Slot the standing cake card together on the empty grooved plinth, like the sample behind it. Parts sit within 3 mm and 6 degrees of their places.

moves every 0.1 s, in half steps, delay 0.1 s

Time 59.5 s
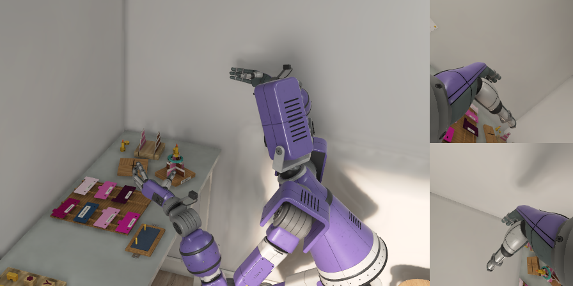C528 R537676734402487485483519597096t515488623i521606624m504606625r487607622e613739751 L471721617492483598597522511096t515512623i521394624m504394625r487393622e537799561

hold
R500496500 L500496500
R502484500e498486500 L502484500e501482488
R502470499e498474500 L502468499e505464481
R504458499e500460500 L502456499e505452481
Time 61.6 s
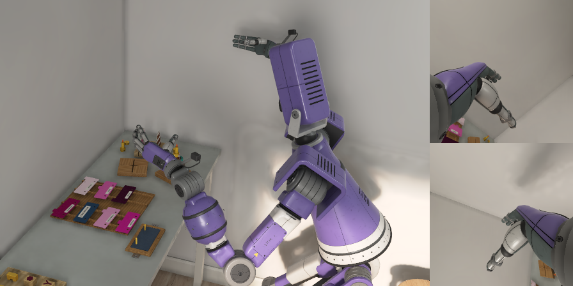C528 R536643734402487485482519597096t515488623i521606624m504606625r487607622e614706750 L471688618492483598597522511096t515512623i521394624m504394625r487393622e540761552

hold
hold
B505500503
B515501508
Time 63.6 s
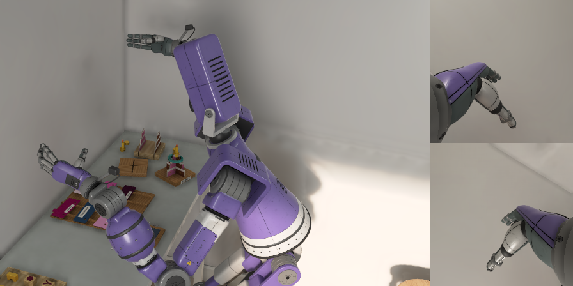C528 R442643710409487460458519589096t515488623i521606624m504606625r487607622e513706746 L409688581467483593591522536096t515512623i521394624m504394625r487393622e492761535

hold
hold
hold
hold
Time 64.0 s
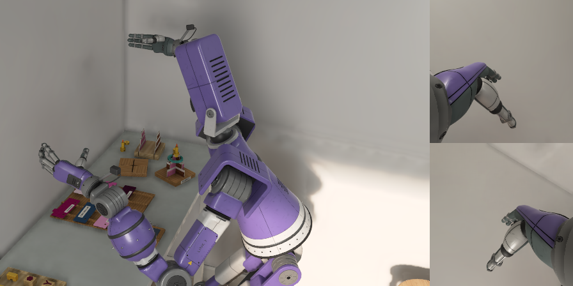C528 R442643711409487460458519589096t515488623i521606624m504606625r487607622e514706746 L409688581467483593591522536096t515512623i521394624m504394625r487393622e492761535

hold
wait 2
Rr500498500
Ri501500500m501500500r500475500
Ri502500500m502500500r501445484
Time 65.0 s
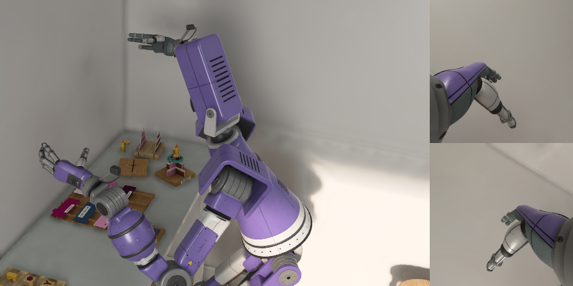C528 R442643711409487460458519589096t515488623i523605624m506606625r489541582e514705746 L409688581467483593591522536096t515512623i521394624m504394625r487393622e492761535

Rr501500496
Rt500503501i500494501m500497500
R500496500t500509501i500488501m500491500
R500494500t500512501i501486501m500488500
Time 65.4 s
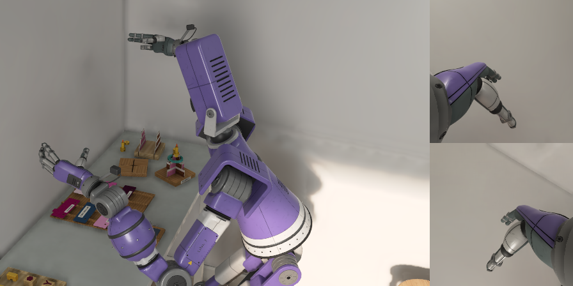C528 R442643711409487460458519589096t515488623i523604625m506606625r490540567e514705746 L409688581467483593591522536096t515512623i521394624m504394625r487393622e492761535

Rt500511500i501488500m500488500
Rt500511500i500489500m500488500
Rt500513500i500489500m500488500
Rt500514500i500489500m500488500
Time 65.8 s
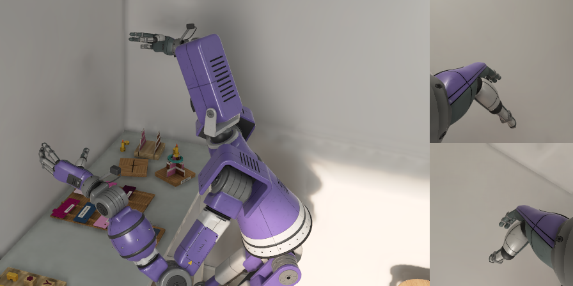C528 R442642711409487460458519589071t515503624i524586626m506590625r490540566e514705747 L409688581467483593591522536096t515512623i521394624m504394625r487393622e492761535

Rt500512500i500488500m501488500
Rt500510500i500488500m501488500
R498502501502500499500t500509500i500494500m500489500
R493508504507500496500t500508500i500496500m500495500
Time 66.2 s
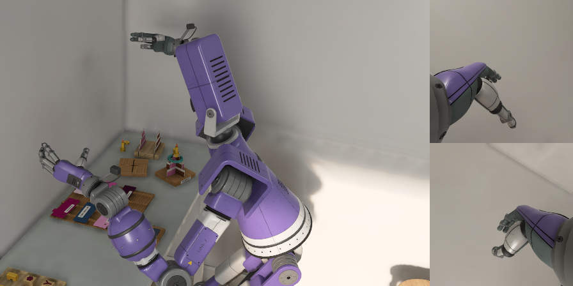C528 R442642711409487460458519589040t515518624i524572626m507575625r490540566e514705747 L409688581467483593591522536096t515512623i521394624m504394625r487393622e492761535

R484516508512502493500t500503500m500497500
R476526513519502488500t500499500
R469536517527502484500t500504499i500497499m500496499r500500499
R466544522531500481500t500502500i500500499m500499500r499500500
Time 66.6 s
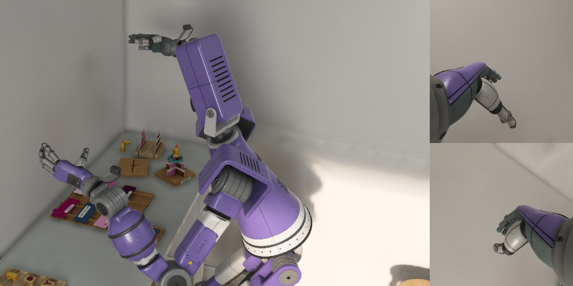C528 R439645712408495460460513591029t515524624i524568626m507569625r490540566e514706746 L409688581467483593591522536096t515512623i521394624m504394625r487393622e492761535

R461554525537500476500i500501500e499518498
R457566531544500472500e504520499
R458576537549500469500e506526499
R459588541552498465500e505530497
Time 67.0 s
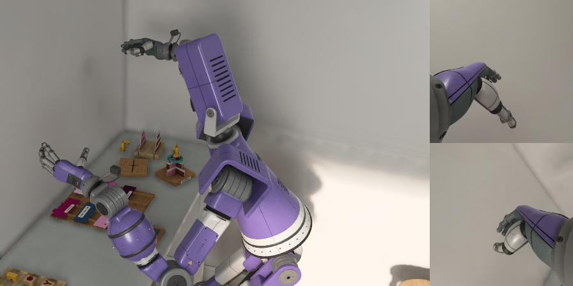C528 R431658717410521462461495592027t515526624i524568625m507567625r489540566e513710746 L409688581467483593591522536096t515512623i521394624m504394625r487393622e492761535

R462598546555496462500r501500500e505528495
R465608551558492457500
R472618557559490453500
R484618558559488453500
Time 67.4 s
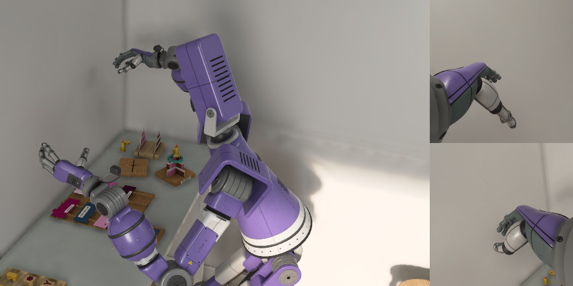C528 R423680728422558475453472583027t515526624i524568625m507567625r490540566e515717745 L409688581467483593591522536096t515512623i521394624m504394625r487393622e492761535

R493622560558486450500e521526497
R501622562556482450500
R511622563554480447500
R520614561552480449500
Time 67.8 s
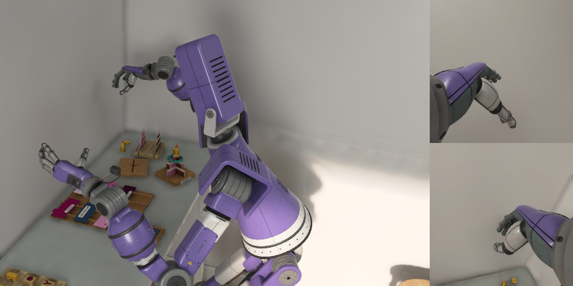C528 R422707742450587500432461562027t515526624i524568625m507567625r490540566e519724744 L409688581467483593591521536096t515512623i521394624m504394625r487393622e492762535

R527608558547478450500
R533602558543476451500
R537588552538478456500
R538580546533480459500
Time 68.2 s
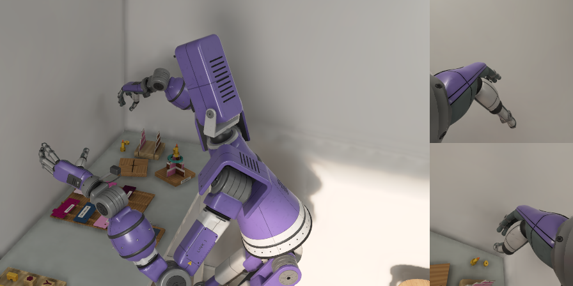C528 R429730755481595526411472537027t515526624i524568625m507567625r490540566e524729743 L409688581467483593591522536096t515512623i521394624m504394625r487393622e492761535

R536564540528482464500
R533554535523484466500
R526540527516486475500
R520530519513490481500
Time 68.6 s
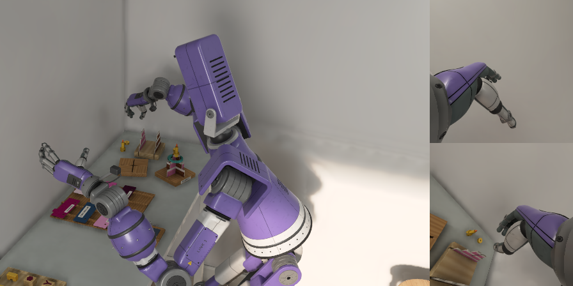C528 R437745765502589545402492521027t515526624i524568625m507567625r490540566e529731742 L409688581467483593591522536096t515512623i521394624m504394625r487393622e492761535

R512518511507494489500
R505506503
R502502500500500498500
hold
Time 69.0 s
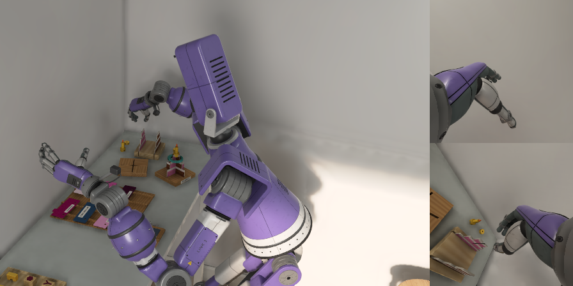C528 R440749768507586550401500515027t515526624i524568625m507567625r490540566e531731742 L409688581467483593591522536096t515512623i521394624m504394625r487393622e492761535

R498500500500500500500
R500500500t500502500i500498500m500498500
R502514499t500503500
R505534495t501511498i499495499m500495499r500500498
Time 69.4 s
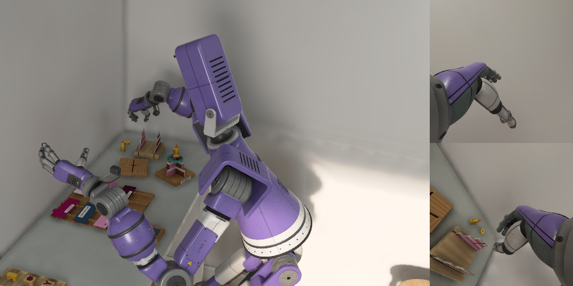C528 R440749768508586550401500515026t515526624i524568625m507567625r490540566e531731742 L409688581467483593591522536096t515512623i521394624m504394625r487393622e492761535

R505558495500502500500t500501500i500499500m500499500r499500500
R505574495i500499500
R502572499t499496501r500500501
R502560499
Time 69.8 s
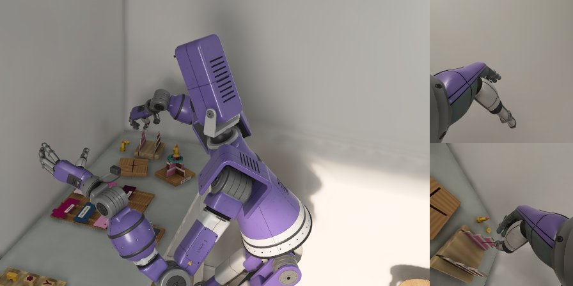C528 R441760767508586550401500516019t515530624i524565625m507564625r490540566e533735740 L409688581467483593591522536096t515512623i521394624m504394625r487393622e492761535

R502546499
R500534500
R500524500
R500516500
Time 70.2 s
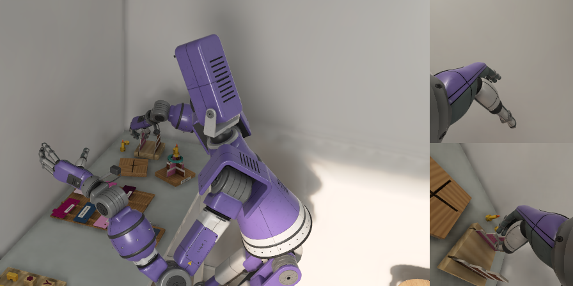C528 R442770767508586550401500516021t515529625i524565625m507565625r490540566e535739738 L409688581467483593591522536096t515512623i521394624m504394625r487393622e492761535

R500508500
hold
hold
Rt500503500i500499500m500498500
Rt500506500i500496500m500495500
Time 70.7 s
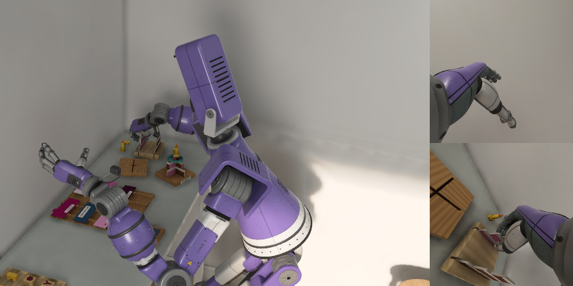C528 R442773767508586550401500516021t515529625i524565625m507565625r490540566e536739738 L409688581467483593591522536096t515512623i521394624m504394625r487393622e492761535

Rt500506500i500496500m500495500
Rt500505500i500495500m500495500
Rt500505500i500495500m500495500
Rt500505500i500495500m500495500
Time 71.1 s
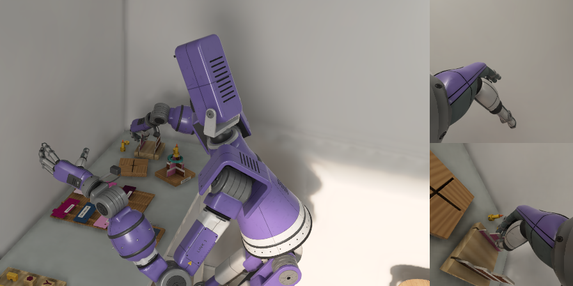C528 R442773767508586550401500516009t515535625i524559625m507559625r490540566e536739738 L409688581467483593591522536096t515512623i521394624m504394625r487393622e492761535

Rt500505500i500495500m500495500
Rt500505500i500495500m500494500
Rt500501500i500495500m500499500
Rt501508497i499498499m499497498r500500499
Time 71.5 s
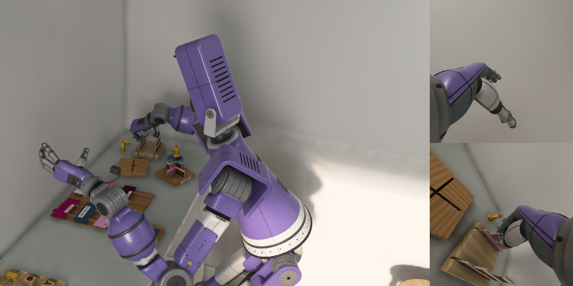C528 R442773767508586550401500516000t515539625i524554626m507554626r490540566e536739738 L409688581467483593591522536096t515512623i521394624m504394625r487393622e492761535

Rt502517493i498495497m499494496r500500497
Rt502523491i498492496m499491495
Rt502521492i498491496m499490495r500500497
Rt502520492r500500497
hold
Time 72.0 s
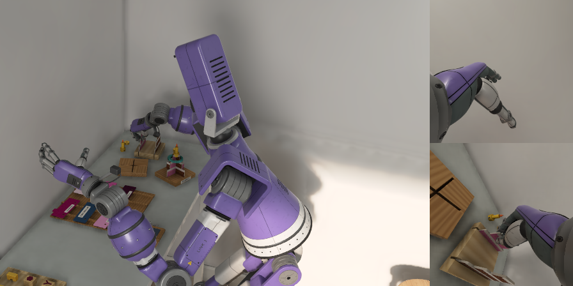C528 R442773767508586550401500516000t515541624i524554625m506554626r490541563e536739738 L409688581467483593591522536096t515512623i521394624m504394625r487393622e492761535

Rr500500497
hold
Rr500501497
R500490500
R500478500
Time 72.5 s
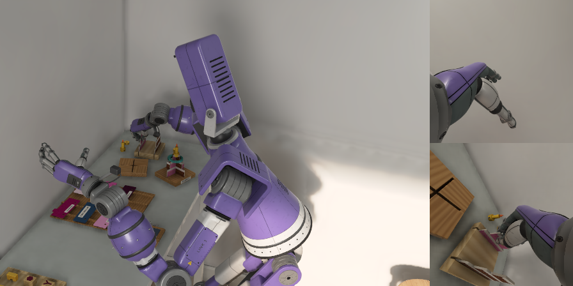C528 R442773767508586550401500516000t515541624i523554625m506554626r490541559e536739738 L409688581467483593591522536096t515512623i521394624m504394625r487393622e492761535

R499464496r500501498
R499456489500498500500
R497462462501494502500
R496478433503488503500
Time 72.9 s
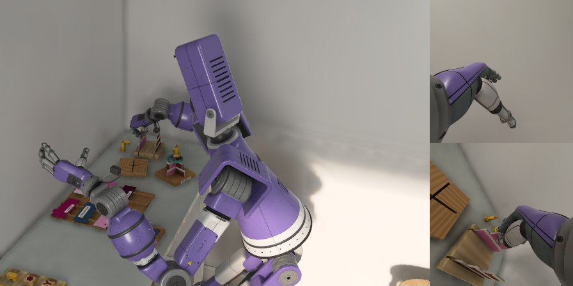C528 R442766766508586550401500515000t515541624i523554625m506554625r490542556e535738739 L409688581467483593591522536096t515512623i521394624m504394625r487393622e492761535

R494492414506486501500
R491496409506484501500
R490500405506484501500
R492502407506484501500
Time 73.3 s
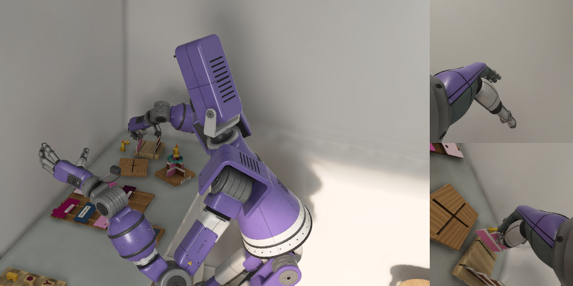C528 R440763750501584554400498506000t515541624i523554625m506554625r490542556e535738738 L409688581467483593591522536096t515512623i521394624m504394625r487393622e492761535

R494502414505486503500
R495504427503488503500e482486508
R494508441502490500500e482486508
R494510455502492500500e483492504
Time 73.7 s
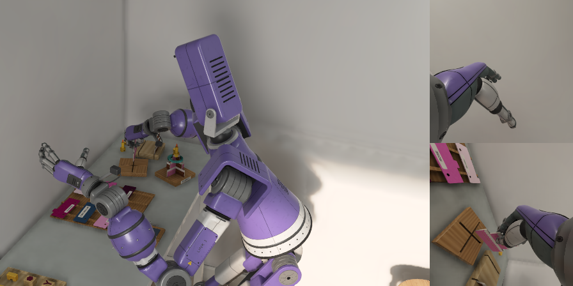C528 R439763732494582557400496495000t515541624i523554625m506554625r490542556e531737740 L409688581467483593591522536096t515512623i521394624m504394625r487393622e492761535

R498514475e492500500
R500516490500498500500
R500510498
hold
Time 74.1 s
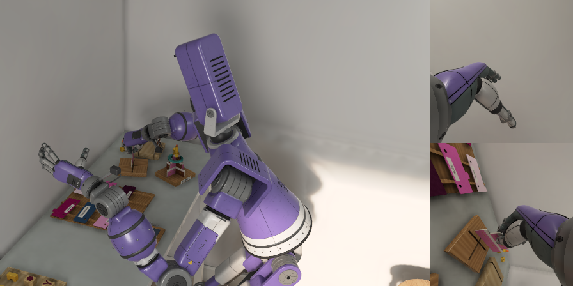C528 R438766725491581558400496492000t515541624i523554625m506554625r490542556e529736740 L409688581467483593591522536096t515512623i521394624m504394625r487393622e492761535

hold
hold
R500512500500498498500
R500522502501498496500
R500520502
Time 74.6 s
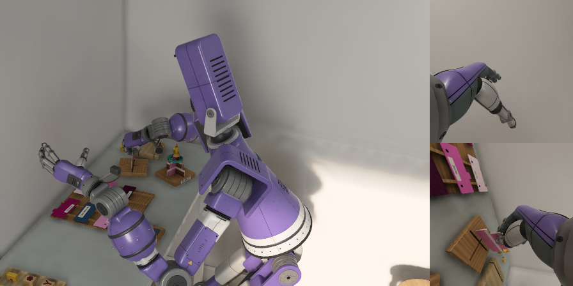C528 R438767725492581558400496491000t515541624i523554625m506554625r490542556e529736740 L409688581467483593591522536096t515512623i521394624m504394625r487393622e492761535

R500512500
R500508498
R501506496
R499506496
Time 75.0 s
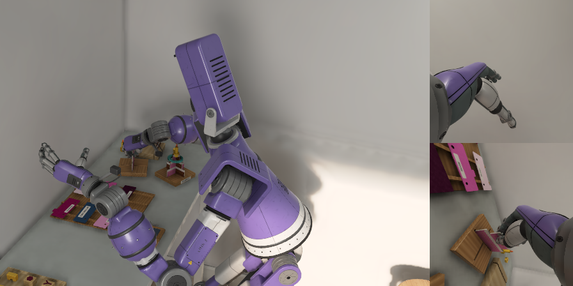C528 R438770726492581558400497490000t515541624i523554625m506554625r490542556e530737739 L409688581467483593591522536096t515512623i521394624m504394625r487393622e492761535

R499506496496500499500
R500506500494500499500
R501506502492500500500
R501508504490500500500
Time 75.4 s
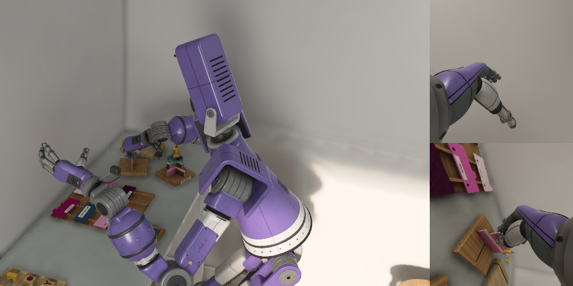C528 R438771725493582556400498491000t514541624i523554625m505554625r490542556e529737739 L409688581467483593591522536096t515512623i521394624m504394625r487393622e492761535

R501508506490500500500
R500508508492500500500
R501508506494500499500
R501506506
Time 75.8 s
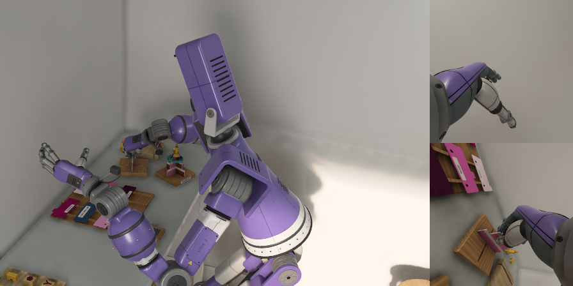C528 R438772726492586551400497491000t514541624i523554625m505554625r490542556e532738739 L409688581467483593591522536096t515512623i521394624m504394625r487393622e492761535

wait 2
R500504502t501514494i499493497m500492496r500501500
Rt500505498i500498499m500497499r500501500
Rt500499500i500501500m500501500r500499500
Rt500499500m500502500r500499500
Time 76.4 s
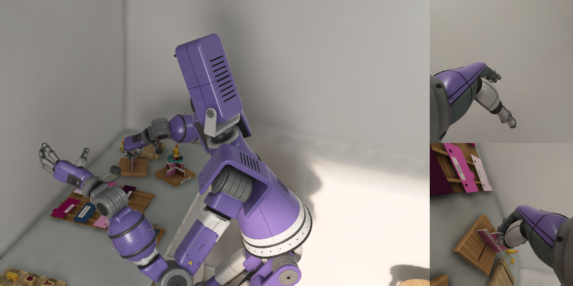C528 R438773726493586550400497491000t514540624i524555625m506554626r490543556e532738739 L409688581467483593591522536096t515512623i521394624m504394625r487393622e492761535

Rt500499500i500502500m500502500
R500500500t500498500i500502500m500502500
Rt500494500i500506500m500505500r500500502
Rt501492500i500507500m500506500r500499505
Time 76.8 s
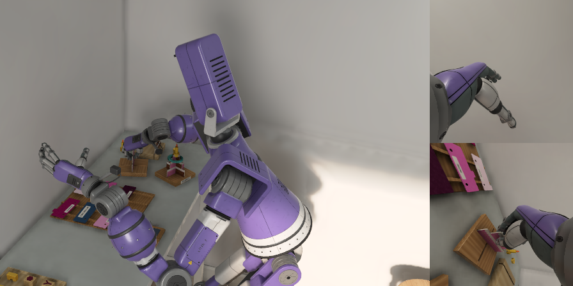C528 R438773727493586550400498491004t514538624i524557625m506557626r490542556e532738739 L409688581467483593591522536096t515512623i521394624m504394625r487393622e492761535

Ri500504500r500499505
Ri500502500r500499506
R500498500t500498500i500501500m501502500r500499505
R500488500t500495500i500505500m501506500r500499504
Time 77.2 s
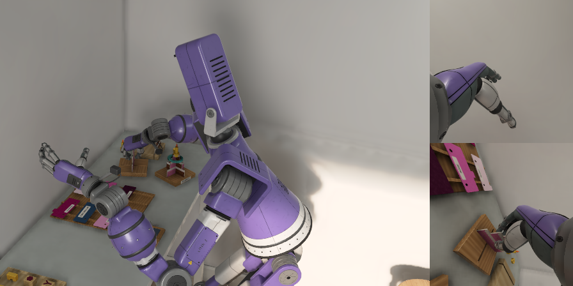C528 R438773727493586550400498491017t515531624i524562625m506562626r490541563e532738739 L409688581467483593591522536096t515512623i521394624m504394625r487393622e492761535

R500472500t500495500i500505500
R500452500
R501438504
R512434526500506500500
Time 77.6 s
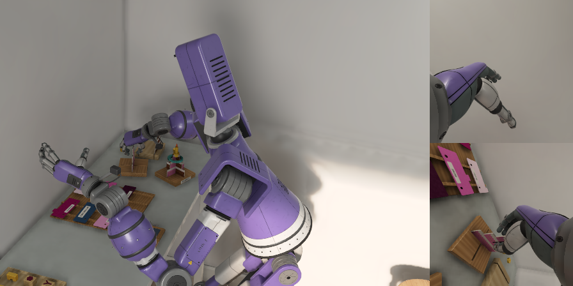C528 R438765727493586550400497491027t515526624i524567625m507568626r490540566e531737740 L409688581467483593591522536096t515512623i521394624m504394625r487393622e492761535

R526442552500512500500
R541460576499514498500
R548480590499516498500
R549494594500516498500
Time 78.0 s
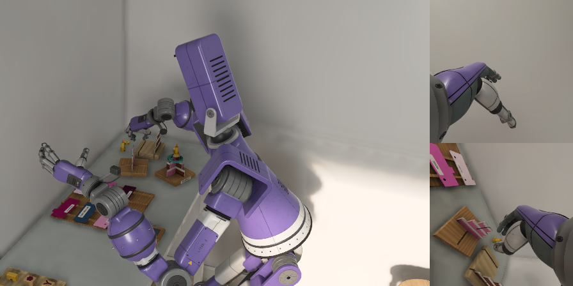C528 R444755739497587549400498499027t515526624i524568625m507568626r490540566e535737739 L409688581467483593591522536096t515512623i521394624m504394625r487393622e492761535

R549498594500518498500
R544500587500516498500
R538502573500514498500
R531502559500510498500
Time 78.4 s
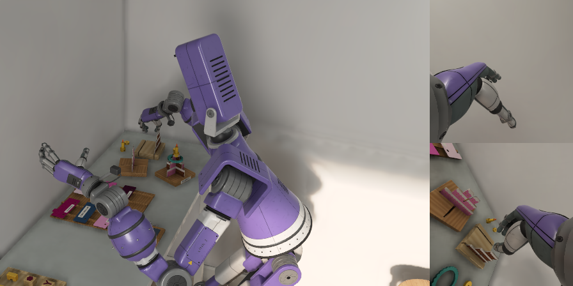C528 R454754758504587549401499510027t515526624i524568625m507568626r490540566e543742734 L409688581467483593591522536096t515512623i521394624m504394625r487393622e492761535

R526502545500508498500
R517502531500506500500
R511502521500504500500
R504502509
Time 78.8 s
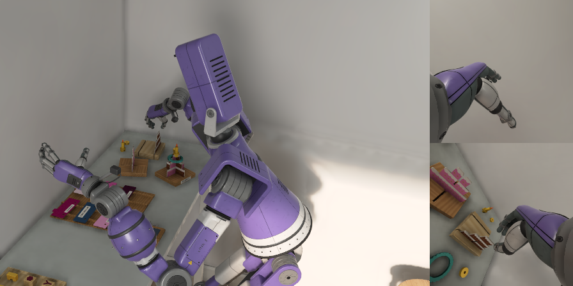C528 R459755767507587548401499516027t515526624i524568625m507568626r490540566e546743733 L409688581467483593591522536096t515512623i521394624m504394625r487393622e492761535

hold
hold
R500500500
R500504500t500503500i500498500m500497500
R500522502t501505499i500499500m500498499
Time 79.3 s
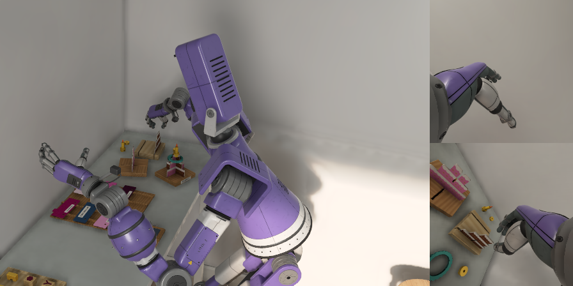C528 R460755767507587548401500516027t515526624i524568625m507568626r490540566e546743733 L409688581467483593591522536096t515512623i521394624m504394625r487393622e492761535

R500542502t501512497i500495499m499494498r500501498
R501544502t500501500i500501500m500499500r500500501
R502536500t500505499i500497499m500497499r500500499
R500524500t499495502i500500501m500501501r500500501
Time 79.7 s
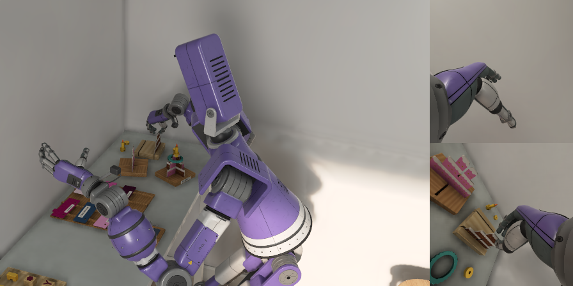C528 R460763768508587548401500516017t515533623i524565625m506564625r490540565e548745731 L409688581467483593591522536096t515512623i521394624m504394625r487393622e492761535

R499516498t500501500i500499500m500499500
Rt500495501i500501501m500501501r500500501
R500502500
hold
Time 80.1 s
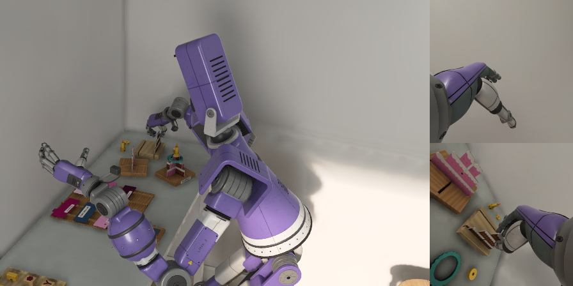C528 R460766767507587548401500516019t515531624i524565625m506564625r490540566e549747729 L409688581467483593591522536096t515512623i521394624m504394625r487393622e492761535

Rt500499500
Rt500503500i500496500m500497500
Rt500505500i500494500m500495500
Ri500494500m500495500
Rt500504500i500494500m500495500
